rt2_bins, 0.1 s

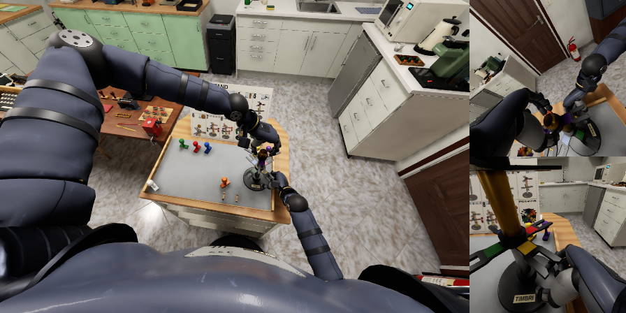R 444 -93 29, 22 58 -78, 94 -34 1, 22, tips 18 21 124, 16 73 125, 6 44 73, -10 41 65, -21 40 59. L 456 -50 239, 0 0 -100, -17 99 0, 41, tips 15 -19 125, 24 -75 125, 7 -75 126, -10 -40 66, -22 -39 59. Base. Head 8 57. Camera 118 10 716, 54 8 -84, 14 -99 0

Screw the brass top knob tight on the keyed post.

0 128 128 128 128 128 128 191 128 128 128 128 128 128 128 128 128 128 128 128 128 128 128 128 128 128 128 128 128 168 128 126 128 128 130 128 128 130 128 128 128 128 128 128 128 128 128 128 128 128
